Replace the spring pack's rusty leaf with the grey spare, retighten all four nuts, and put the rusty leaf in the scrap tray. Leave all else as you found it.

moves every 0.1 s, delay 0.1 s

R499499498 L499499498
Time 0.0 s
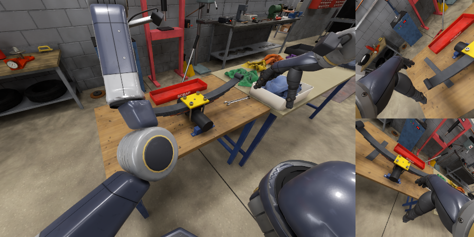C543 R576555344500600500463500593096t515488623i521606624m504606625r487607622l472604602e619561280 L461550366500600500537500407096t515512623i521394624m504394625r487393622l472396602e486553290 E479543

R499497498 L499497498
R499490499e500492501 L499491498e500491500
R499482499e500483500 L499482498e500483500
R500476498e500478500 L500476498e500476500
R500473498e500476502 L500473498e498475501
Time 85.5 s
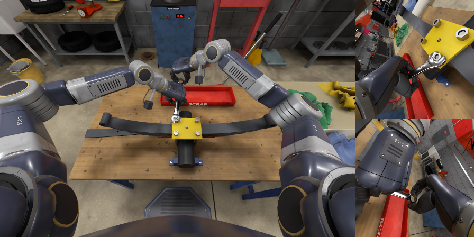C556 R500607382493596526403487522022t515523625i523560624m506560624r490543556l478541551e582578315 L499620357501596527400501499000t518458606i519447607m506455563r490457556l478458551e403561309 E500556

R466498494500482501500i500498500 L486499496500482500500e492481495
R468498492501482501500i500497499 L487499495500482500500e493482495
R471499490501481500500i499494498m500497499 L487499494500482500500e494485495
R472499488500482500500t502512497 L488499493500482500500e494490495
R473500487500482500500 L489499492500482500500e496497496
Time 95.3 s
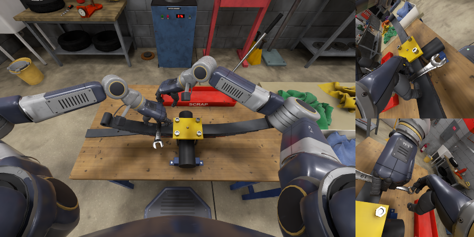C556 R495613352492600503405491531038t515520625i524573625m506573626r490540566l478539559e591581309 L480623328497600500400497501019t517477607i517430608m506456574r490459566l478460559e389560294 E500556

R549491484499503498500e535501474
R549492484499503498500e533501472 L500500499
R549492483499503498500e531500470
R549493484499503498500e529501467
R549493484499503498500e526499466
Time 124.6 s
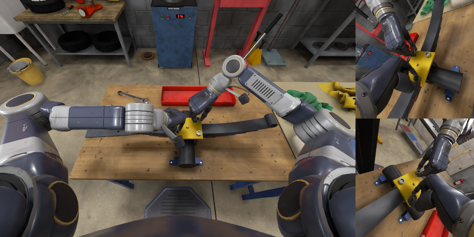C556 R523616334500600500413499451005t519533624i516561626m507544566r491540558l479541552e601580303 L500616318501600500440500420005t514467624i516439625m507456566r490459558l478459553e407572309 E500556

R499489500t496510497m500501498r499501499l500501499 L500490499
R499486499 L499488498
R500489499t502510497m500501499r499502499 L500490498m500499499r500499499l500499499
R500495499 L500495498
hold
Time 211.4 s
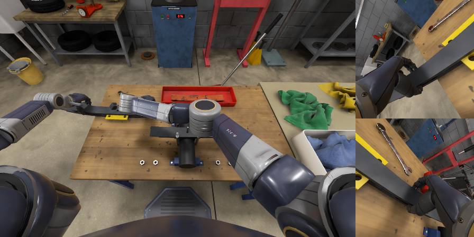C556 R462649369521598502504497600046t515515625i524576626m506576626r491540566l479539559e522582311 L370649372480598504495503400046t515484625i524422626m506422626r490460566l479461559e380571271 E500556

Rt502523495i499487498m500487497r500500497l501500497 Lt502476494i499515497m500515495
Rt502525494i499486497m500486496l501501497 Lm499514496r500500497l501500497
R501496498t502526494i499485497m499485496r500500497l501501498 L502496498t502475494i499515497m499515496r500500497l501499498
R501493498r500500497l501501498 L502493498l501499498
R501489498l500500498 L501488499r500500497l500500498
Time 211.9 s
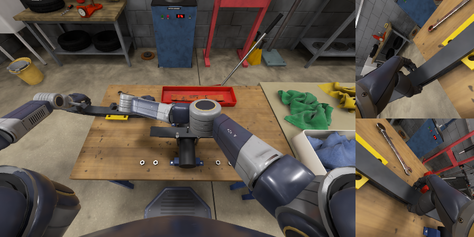C556 R462649368521598502504497600043t515517625i524575626m506575625r491540562l479540555e523582311 L371649372480598504495503400043t515482624i524424625m506424625r490460561l479460555e380571270 E500556

R501484499t502527493r499500497l500500498 L502484499m500514496l500500498
R501481499 L502481499t501474493i498513497m500513496r500499497l500500498
R502483498r500501497l500501498 L502482498
R501485497 L503483498r500499498l500499498
R501489498 Le500496503
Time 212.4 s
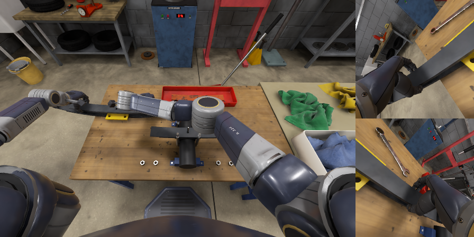C557 R462643368521598502503497600043t515517625i524575626m506575626r490541558l479541552e525580312 L371643372480598504495503400043t516482624i524425625m507425625r490459558l479459552e379568269 E500556

Rr499501499l500501499
Li499513498r500499499l500499499
hold
Rt501527493r500501499l500500499
R502494498 L503493497r499499499
R503490497 L504489496
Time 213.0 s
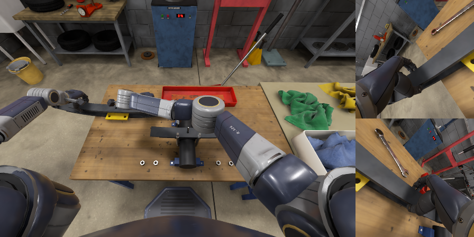C557 R462643368521598502503497600043t515517625i524575626m506575626r490542557l478542551e525580312 L371643372480598504495503400043t515482624i524425626m507425625r490458556l478458551e379567269 E500556

R506485496 L507485496
R512481493e514494508 L513481494
R519479491e520493511 L520478491e498485497
R526477489500499500500e528495511 L527476488e497482496
R531475486e533496510 L532474485500499500500e498482494
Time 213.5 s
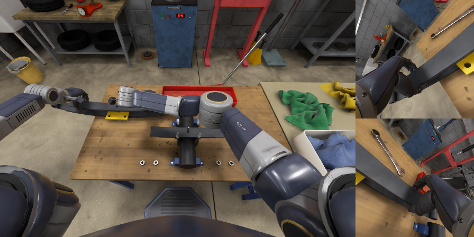C557 R468636366521598503503497600043t515517625i524575626m506575626r490542556l478542551e536578317 L377636369480598504495503400043t515482624i524425626m507425625r490458556l478458551e378560266 E500556

R537473484e538496509 L538473482e498483494
R540471482e541496507 L542470481e499483494
R543471481500500500500e542495504 L545470480e501484496
R545471480e543494502 L546471479e499485499
R546472479e543494499 L547473479e501487502
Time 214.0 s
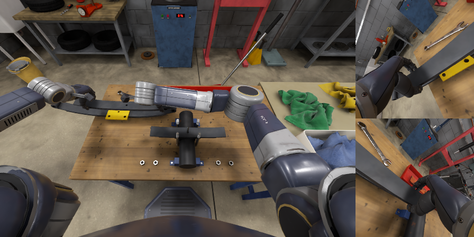C557 R489623358520598503502496600043t515517625i524575626m506575626r490542556l478542551e560576320 L398623360480598504496503400043t515482624i524425626m507425625r490458556l478458551e376552261 E500556

R546474479e542495496 L547475478500499500500e502488506
R546476479500499500500e542495492 L547476478e504489510
R547479478e543496489 L548479477e504490514
R547482477e543498485 L549482476e506491519
R548485476e544499481 L549485475e507493525
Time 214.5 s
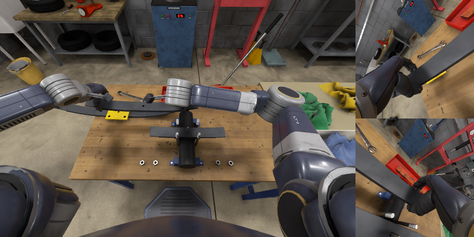C557 R514612347520598504501496600043t515517625i524575626m506575626r490542556l478542551e584575315 L423612349479598504497504400043t515482624i524425626m507425625r490458556l478458551e377546266 E500556

R548489475499499500500e545500475 L549488474e510496530
R548492475e545502470 L549492474500499500500e514498538
R547494475e544502464 L548495474e519499543
R545496475e542501459 L546496475e524501545
R540496478e537501458 L542496478e527501544
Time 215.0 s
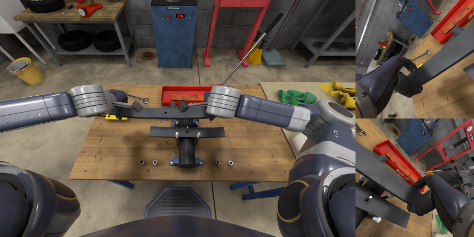C556 R540609335520598504500496600043t515517625i524575626m506575626r490542556l478542551e609576296 L448609336479598504498504400043t515482624i524425626m507425625r490458556l478458551e385546286 E500556

R534496481e530501459 L536496480e529501539
R527497484e523500463 L529497483e526502532
R521499487e518501467 L523499486e523503526
R513501491500499500500e511502476 L515501490499499500500e517503518
R506501494e506502486 L508502494e510503510
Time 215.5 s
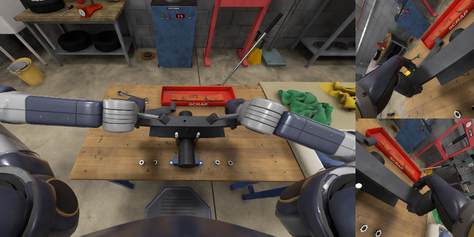C556 R556610326520598503500496600043t515517625i524575626m506575626r490542556l478542551e620577276 L465610327479598504498504400043t515482624i524425626m507425625r490458556l478458551e398548303 E500556

R501500497e502501495 L503501497e504502504
Le500500501
hold
R499496498
hold
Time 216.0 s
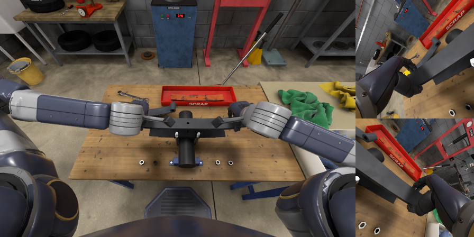C556 R557611326520598503500497600043t515517625i524575626m506575626r490542556l478542551e621577274 L466611326479598503499503400043t515482624i524425626m507425625r490458556l478458551e399548304 E500556

R499496498
hold
R498498498 L500498498
R498500498 L500500497
R499500497 L500501497
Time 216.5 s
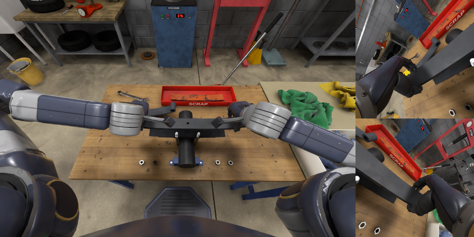C556 R557611326520598503500497600043t515517625i524575626m506575626r490542556l478542551e621577274 L466612326479598503499503400043t515482624i524425626m507425625r490458556l478458551e399549305 E500556

R499500497 L501500498
R499501498 L501500498
R499501498 L500501498
R499501498 L500501498
R499500498 L500500498
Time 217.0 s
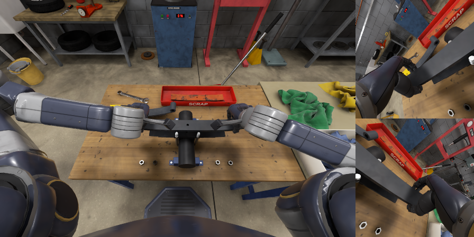C556 R557614325520598503500497600043t515517625i524575626m506575626r490542556l478542551e621579273 L466614326479598503499503400043t515482624i524425626m507425625r490458556l478458551e399550305 E500556

R499500498 L501500498
R499500498 L501500498e502499502
Le501498501
R499497498 L500497499
hold
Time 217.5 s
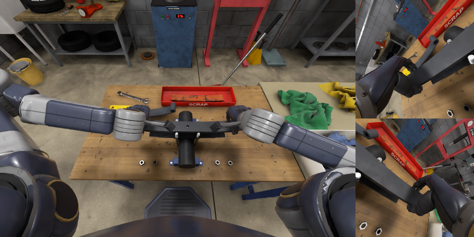C556 R557617325520598503500497600043t515517625i524575626m506575626r490542556l478542551e621580272 L466617326479598503499503400043t515482624i524425626m507425625r490458556l478458551e400552305 E500556

Lt503474494i498514497r500499500
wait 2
R499499498 L500499498
R499502498 L500502498
R499505499 L500505498
R499507498 L501507498
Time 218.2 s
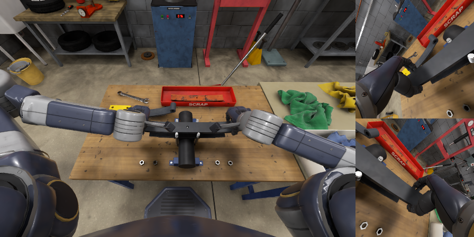C556 R557618325520598504500496600043t515517625i524575626m506575626r490542556l478542551e621581271 L466618326479598503499503400043t515483624i523425626m507425625r490457556l478458551e400553306 E500556

R499508498 L501509498e503505503
R499508498 L500508498e500505501
R498508498e500503501 L500507498e501504501
R498506498e500502501 L500506498e501504501
R499501498e500500500 L500502499e501501501
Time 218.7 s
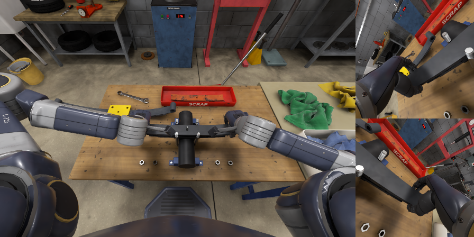C556 R557625325520598503500497600043t515517625i524575626m506575626r490542556l478542551e621582269 L466624326479598503499503400043t515483624i523425626m507425625r490457556l478458551e400556306 E500556

R499498498e500500501 Le501500501
Re499500502
hold
hold
R500501497t500520496i498489498m501489497r500501500 L500501498t502480496i499510498m499509498
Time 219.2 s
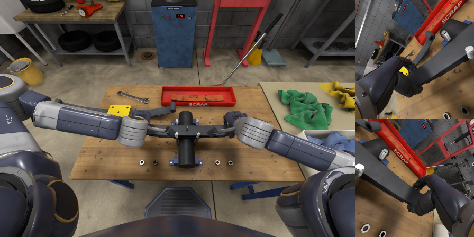C556 R557625326520598503500496600043t515517624i524575626m506575626r490542556l478542551e621583269 L466625326479598503499503400043t515483624i523425626m507425625r490457556l478458551e401556306 E500556

Rt500507499i499496499m500496499 Lt501493499i500503499m500503499
Rt500499500i500501500m500501500r500499500 Lt500501500i500499500m500499500
Rt500498500i501502500m499502500r500499500 Lt500503500i500498500m500499500
Rt500497500i501503500m500503500 L500500498t500504500i500498500m500498500
Rt500496500i500504500m500504500 Lt501504500i500496500m500497500
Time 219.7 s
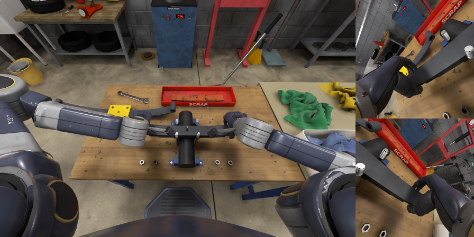C556 R557626326520598504500496600048t515515624i524578626m506578626r490542556l478542551e621583269 L466626326479598503499503400048t515485624i523422625m507422626r490457556l478458551e401557307 E500556

Rt500490500i500510500m500510500r500500503l500499504 Lt500509500i500490500m500489500r500502504l501502503
Rt500492500i500508500m500508499r500499504l500499503 Li500492500m500491500r500501503l500501503
Rt500495500r500499507l501498506 Lt500505500i500495500m500495500r500502507l501502505
Rl500500503 Lr500500504l500501503
R499498500r500499504l500501503 L499497500r500500504
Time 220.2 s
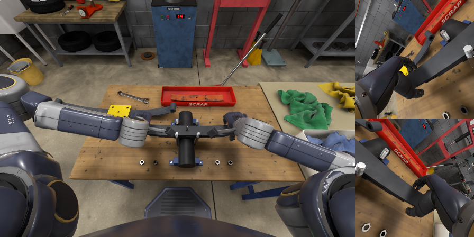C556 R557626326520598504500496600066t514506624i524587626m506587625r490541563l478540556e621583269 L466626326479598503499503400065t515493624i524413626m507413626r490459562l478460556e401557307 E500556

R496489503t501501500r500500502l500500502 L495488502r500500502l500500502
R492480508500500499500r500500502 L490477506r500500502e488481488
R482480518r500500502e485494542 L478473515r500500502e476474475
R473485528500501498500l501500501e476495553 L467474522500501501500r500500502l501500502e470474462
R468490532l501500501e470497552 L458481525e469480456
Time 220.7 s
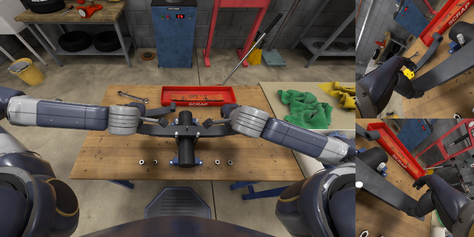C556 R550618334521598503500496600065t515507624i524587626m506587625r490540566l478540558e614581286 L457615333478598503498503400065t515493624i524413626m507413626r490459565l478460558e391547297 E500556

R467494532500500498500e468496545 L453488525501500501500r500501501e472486455
R468497530l500499501e467496539 L452496522501500502500l500501501e477492459
R468499527501500499500e467496534 L451501520e482496462
R468502525501501498500e466497530 L451506519500501502500e486500465
R468503522e466497526 L451508518501501502500e489502471
